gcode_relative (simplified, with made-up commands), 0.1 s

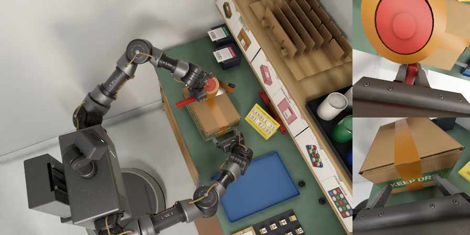R 677 90 78, -9 84 -54, 99 10 -1, 110. L 585 264 206, 0 0 -100, 14 -99 0, 22. Base. Camera 312 -372 1535, 10 39 -91, 95 -30 -3

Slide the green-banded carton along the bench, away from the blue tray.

T1 G91 G1 X-1.6 Y12.9 Z0.3
T2 G91 G1 X0.0 Y0.0 Z0.0 A0.0 B0.0 C0.0 S0.2
